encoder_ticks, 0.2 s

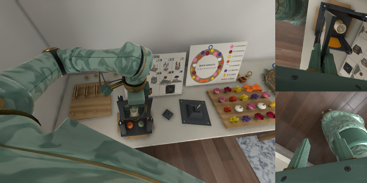R joints 53 78 -123 139 40 -69 22, 123 -314 159, 1 -1 -100, -99 12 -1, 48. L joints 61 36 -69 134 125 -138 83, 290 125 351, -1 0 -100, 87 50 -1, 4. Torso joints 488. Base. Head 24 55. Camera 92 28 754, 52 23 -82, 40 -92 0
2653,2935,644,3628,2503,1259,2296,48,2740,2458,1263,3574,3475,483,2993,4,488,0,0,2048,2317,2677

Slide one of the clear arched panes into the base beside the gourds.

2653,2936,644,3628,2503,1260,2295,48,2719,2449,1255,3568,3441,485,2993,0,488,0,0,2048,2317,2675
